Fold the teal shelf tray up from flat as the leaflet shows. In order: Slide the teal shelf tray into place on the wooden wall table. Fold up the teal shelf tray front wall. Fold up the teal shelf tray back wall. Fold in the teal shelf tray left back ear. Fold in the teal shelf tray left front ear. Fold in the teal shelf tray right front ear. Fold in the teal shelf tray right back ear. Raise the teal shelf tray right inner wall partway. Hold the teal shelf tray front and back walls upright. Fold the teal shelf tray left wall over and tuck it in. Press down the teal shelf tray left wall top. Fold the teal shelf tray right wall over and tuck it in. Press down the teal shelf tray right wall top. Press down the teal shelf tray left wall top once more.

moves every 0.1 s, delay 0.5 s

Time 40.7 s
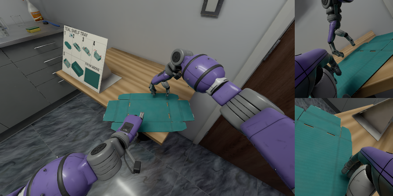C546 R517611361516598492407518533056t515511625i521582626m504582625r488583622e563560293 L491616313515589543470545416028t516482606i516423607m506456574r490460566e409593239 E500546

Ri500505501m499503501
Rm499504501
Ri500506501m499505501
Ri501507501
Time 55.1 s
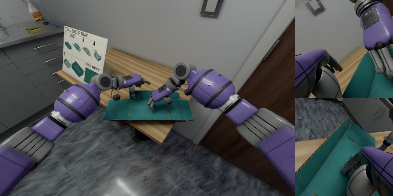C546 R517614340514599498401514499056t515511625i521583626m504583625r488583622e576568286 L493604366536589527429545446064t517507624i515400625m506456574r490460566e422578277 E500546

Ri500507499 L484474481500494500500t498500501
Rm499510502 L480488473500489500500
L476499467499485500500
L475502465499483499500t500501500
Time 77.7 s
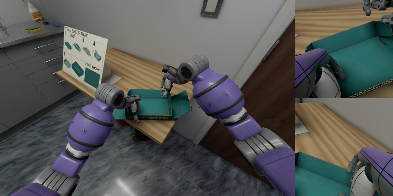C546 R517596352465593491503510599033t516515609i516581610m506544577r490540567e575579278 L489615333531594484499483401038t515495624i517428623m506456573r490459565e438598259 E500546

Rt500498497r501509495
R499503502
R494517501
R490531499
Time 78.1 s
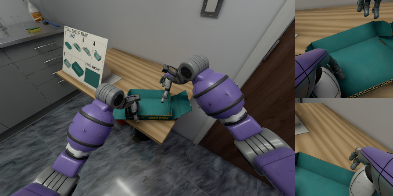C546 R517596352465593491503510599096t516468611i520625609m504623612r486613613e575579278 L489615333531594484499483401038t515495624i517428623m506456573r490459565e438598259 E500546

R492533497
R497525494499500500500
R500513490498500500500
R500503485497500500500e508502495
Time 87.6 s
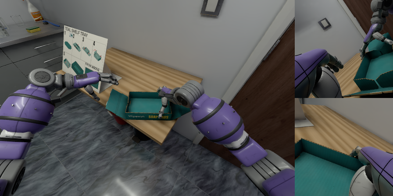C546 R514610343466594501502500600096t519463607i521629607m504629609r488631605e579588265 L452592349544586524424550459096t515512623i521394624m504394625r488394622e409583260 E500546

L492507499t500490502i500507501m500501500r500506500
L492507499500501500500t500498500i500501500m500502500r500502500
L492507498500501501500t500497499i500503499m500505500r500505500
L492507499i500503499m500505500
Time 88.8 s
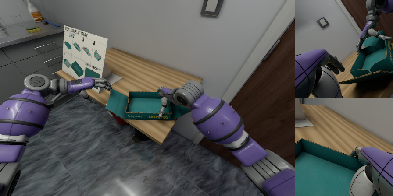C546 R514610343466594501502500600096t519463607i521629607m504629609r488631605e579588265 L444598347544587523423550461081t515500625i521406625m504404625r488406621e407584258 E500546

Rm500500499r500497502 L493507499500501501500t500495500i500503500m500502500r500505500
L497509499500501501500t501482499i500511500m500506500
L503511500500502500500t500496500i500505500r500504500
L511513501500503499500t500499500m500505500r500503500
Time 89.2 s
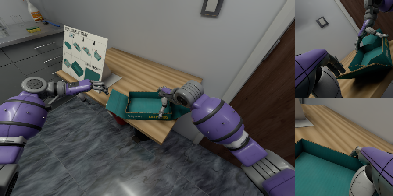C546 R514610343466594501502500600096t519463607i521629607m504629609r488631605e579588265 L441601345545587522422550461070t515495624i521412625m504410625r488411621e406583257 E500546

L517513502501503498500m500503500
Rm500499501 L520506502503503493500
L522498501504503489500t500501500
L523492501505503486500
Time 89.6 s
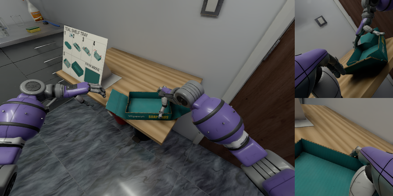C546 R514610343466594501502500600096t519463607i521629607m504629608r488630605e579588265 L439604345544587522421549463050t515483624i521420625m504416625r488417621e407584257 E500546

L524490502506504484500t500502500i500498500m500499500r500499500
L526491502506505486500m500498500
L528493502504505489500m500497500r500498500
L529496502502505492500m500498500
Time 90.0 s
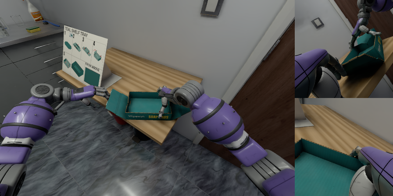C546 R514610343466594501502500600096t519463607i521629607m504629609r488630605e579588265 L446607345551583522424556468052t515486624i521420625m504420625r488419621e412587258 E500546

L529498502502506495500t500498500i501501500m500501500r500501500
L529500502501508498500t500499500
L528502503499509502500t500498500i501502500m500503500r500503500
L523504503498508508500t500496500i500501501m500501500
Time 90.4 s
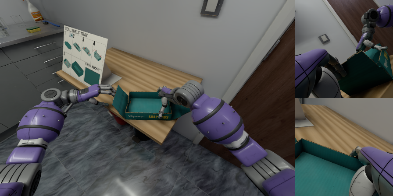C546 R514610343466594501502500600096t519463607i521629607m504629609r488630605e579588265 L457603346568569524435572477054t515488624i521419625m504419625r488418621e419590261 E500546

L518504503498508512500t501490499i500502500m500503499r500503500
L514505503498508516500t501483497i500507499m500505499
L510506503497507518500t501484497i500508499m500506499r500503500
L507506502498506518500t499505501i500497501m500502501
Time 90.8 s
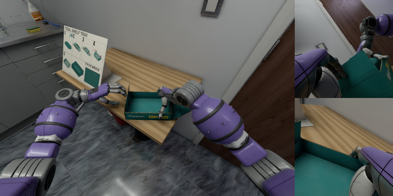C546 R514610343466594501502500600096t519463607i521629607m504629609r488630605e579588265 L470602346574564518438577485051t515487624i521423625m504419625r488419621e426589266 E500546

Rt495505503i500496503 L506506502498506519500t499506502i500499501m500501501r500502500
L506508503499506519500t499502501i501500500m500499500r500506500
L504509503499506519500t500494499i500504499m500501500r500506500
Rt496506504i500497502r500499501 L502509502499506517500
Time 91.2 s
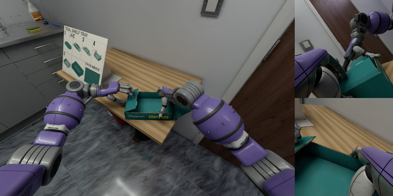C546 R514610343466594501502500600096t519463607i521629607m504629609r488630605e579588265 L476604347563577508423564491036t516476623i521427625m504423625r488422621e426584273 E500546

L501508502500506515500
L500507502500505512500
L499507502500504509500m500501500r500501500
Rt496508506i500496503m500498501 L499506502500504507500i500502500
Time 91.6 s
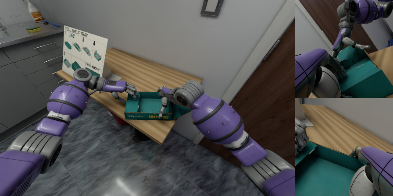C546 R514610343466594501502500600096t519463606i521629608m504629609r488630605e579588266 L478606347541591502409541497039t515479624i521427625m504425625r488427622e427578279 E500546

L498506502500505506500t500499500
Rt496509506i500495503r500498501 L497505502500505505500
Rt496507505i500496503 L497505501500504504500m500499500
Rt496506504i500497502m500499501
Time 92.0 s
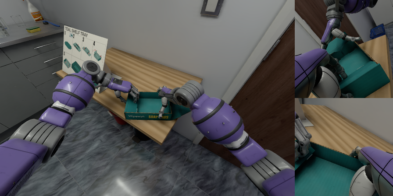C546 R514610343466594501502500600096t519463606i521629608m504629609r488630605e579588266 L477608348522597499403522505033t515474623i521428624m504426625r488429621e429574283 E500546

Rr500499501
hold
hold
Rt496507505i500496502
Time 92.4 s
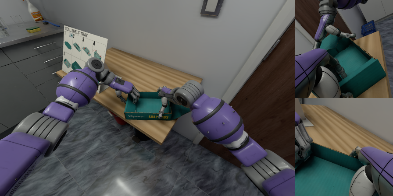C546 R514610343466594501502500600096t519463606i521629608m504629609r488630605e579588266 L476610348515599498402515511031t515473623i521428624m504426625r488430621e431572285 E500546

Rt496508506i500495503m500498501
hold
hold
Rt496506504i500497502m500499500 Lt500498500i500503500m500502500
hold
Lt500498500m500502500
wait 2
Rt496507505i500496503m500498501 Lt500498500i500504500m500502500
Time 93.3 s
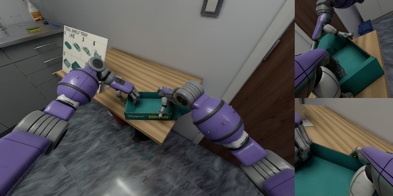C546 R514610343466594501502500600096t519464607i521629608m504629610r488630605e579588266 L476610348513599498402514513032t515473623i521428624m504425625r488430621e431571286 E500546

hold
Rt496509506i500495503 Li500504500
hold
Rt496511507i500494503m500497501r500498501
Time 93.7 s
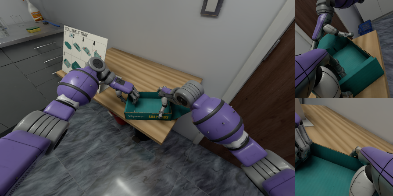C546 R514610343466594501502500600096t519463606i521629608m504629609r488631605e579588265 L476610348513599498402514513028t516471623i520429625m504428625r488430621e431571286 E500546

hold
Rt496512508i500494504 L498503501
hold
Rt496514509i499493505m500497502 L498502501
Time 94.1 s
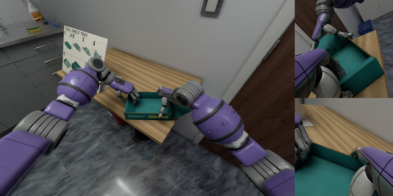C546 R514610343466594501502500600096t519463606i521628608m504629609r488630605e579588265 L476610348513599498402513513025t516470623i520430625m504429625r488430621e431571286 E500546

Rt496512508i499494504 L498502501
Rt496507505i500497502m500499501 L497502501
Rt496506504 Lt500498500i500505500m500502500
L497502501
hold
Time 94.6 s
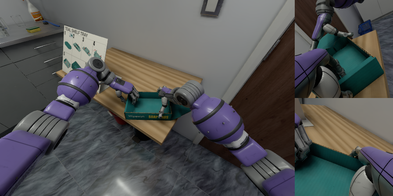C546 R514609343466594501502500600096t519464607i521628608m504628609r488630605e579588266 L476610348513599498402514513025t516470623i520430625m504429625r488430621e431571286 E500546

Lt500497500i500506499m500502500r500501500
Lt500496499i500507499m500503500
Lt500495498i500508498
Lt500494498i500509498m500503499r500501500
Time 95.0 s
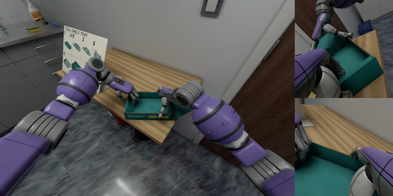C546 R514610343466594501502500600096t519463607i521629608m504629610r488630605e579588265 L476610348513599498402513513023t516468623i520431626m504431625r488430621e431571285 E500546

Lt500493498m500503499
Lt501493498i500508498r500501500
Lt501492498i500508498m500502500r500502500
Lt501491498i500509498m500502500
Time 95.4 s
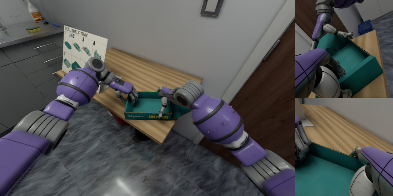C546 R514610343466594501502500600096t519463606i521629608m504629610r488630605e579588265 L475610348513599498402513513018t516466623i521433626m504433625r488431621e430571285 E500546

Lt501490497i500510497m500503499
Lt501489496i500510497m500503499r500502500
Lt501488496i499511497m500504499
Lt501487495r500502499
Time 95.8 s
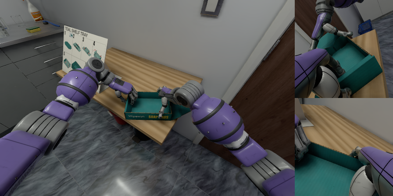C546 R514610343466594501502500600096t519463606i521629608m504629610r488630605e579588265 L475611348513599498402513512014t516464622i521435625m504435624r488432621e430571285 E500546

Lt502486495i499510497r500502499
Lt502484494i500510497m500503500
Lt502483494
Lt502482493i500510497r500501500
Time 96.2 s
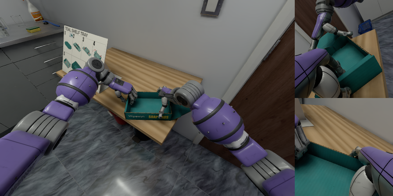C546 R514610343466594501502500600096t519463606i521629608m504629610r488630605e579588265 L475611348513599498402513512009t516462622i521438625m504438624r488435621e430571285 E500546

R499504500t498503502i500498501m500499500r500499500 Lt503481492i499512496m500504499
R498495501t500501500i500499500m500499500r500500501 L503500500500501502500t503479491i499513495m500505498
R495487501t496505504i500497502m500498501r499500500 L503500500500501503500t503479491i499514495r500501500
R491482501t497506504 L502500500500500503500
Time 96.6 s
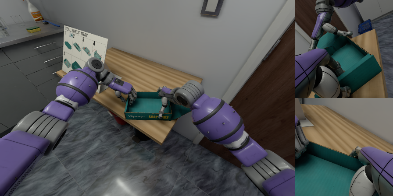C546 R514610343466594501502500600096t519463606i521629608m504629610r488630605e579588265 L475611348513599498402513512005t516460622i521441625m504441624r488437620e430571285 E500546

R487484498t497506504i500498502r500499501 L500500500500500503500t503481492
R483486495500500499500t499505503i500498502m500499501r500499500 L500500500500500503500t502482492i499514495
R482490492499500497500t500500501i500498502m500497503r500496503 L501500500500500503500i499513495
R480492489499500496500t500504504i500493506m500492507r500491507 Lt502483493
R478494487498500496500t500507506i500490508m500489509r500490509
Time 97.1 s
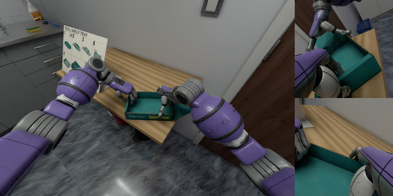C546 R513606343466594502502499600096t517466609i521627609m504627610r487630605e578587267 L475611348510599498401511513004t516459622i521440625m504441624r488438620e431571285 E500546

R478495486498500496500t500508505i500489508m500489508r500489508
R479496486498500495500t500506504i500488508m500488508r500489508 Li499512496
R479495485498500495500t500504502i500494503m500495503r500489506 Lt503483493
R478496485498500495500t500504502i500493504m500495503r500488505
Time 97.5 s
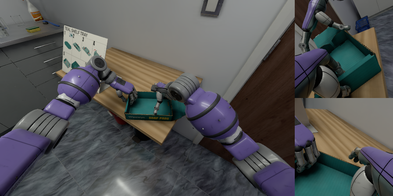C546 R506601341468595501502499600096t515471612i521624611m504625612r487627607e572587271 L475611348506600498401506513004t516459622i521440625m504441624r488438620e431571286 E500546

R478496485498500495500t500505503i500492503m500494501r500495502e483493511 Lm501506498
R478495485497500495500t500507504i500494502m500490502r500493501e486488514
R479495486497500496500t500508504m500495501r500495500e488486516
R479498487498499496500t500512502i500494500m500494500r500495500e488486515
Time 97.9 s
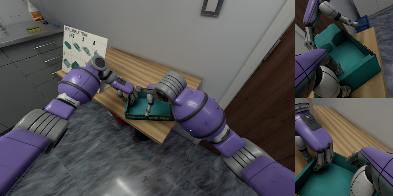C546 R497599334475597499503502600096t515480618i521611622m504611623r487613618e564587274 L475610348506600498401506513004t515460623i521440625m504441624r488438620e431571286 E500546

R479500489498500496500t500511502i500495500m500496500r500495500e488486514
R480503492i500496500m500495500r500496500e489487512
R481508496499500499500t500504500m500499500e491489510
R485509499t500510501i500495501m500497500e494492507
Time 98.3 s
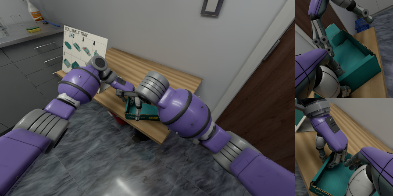C546 R488597328481598496503505600096t515486622i521603625m504602625r487603622e558583280 L475611348506600498401506513004t516460623i520441625m505441624r488438620e431571286 E500546

Rt500501500i500499500m500499500e497495504
R498501500t500497500m500499500
Rt500495499
hold
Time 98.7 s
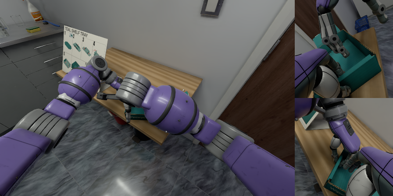C546 R480598324486599494503507600084t515498625i521597625m504597625r487597621e553577285 L475611348506600498401506513004t516460623i520441625m505441624r488438620e431571286 E500546

hold
hold
hold
R500499500
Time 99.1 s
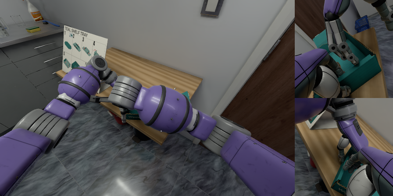C546 R477599324486599494503507600080t515500625i521595626m504596625r487596621e552576286 L475611348506600498401506513004t516460623i520441625m505441624r488438620e431571286 E500546

Lm500506497
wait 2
R502503500
R504506500
R504508500
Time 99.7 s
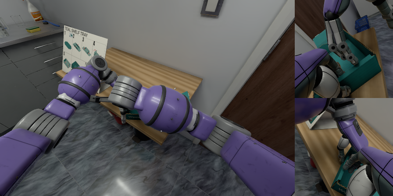C546 R477599324486599494503507600082t515498624i521595626m504596625r487596621e552576286 L475611348506600498401506513004t516460623i520441625m504441624r488438620e431571286 E500546

R502508500
R501509499
R501512499
R501515500
R501517500
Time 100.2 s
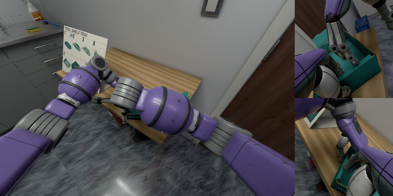C546 R478601324486599494503507600082t515498624i521595626m504596625r487596621e553577285 L475611348506600498401506513004t516460623i520441625m504442624r488438620e431571286 E500546

R501517499
Lm500507496
Ri500501500
hold
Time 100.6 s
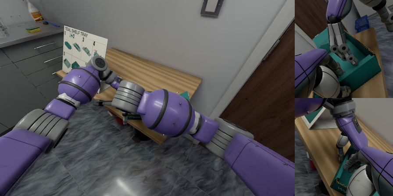C546 R478601324485599497503503600082t515498624i521595625m504596625r487596621e554578285 L475611348506600498401506513004t515460623i520441625m504441624r488438620e431571286 E500546

hold
hold
Ri500501500
hold
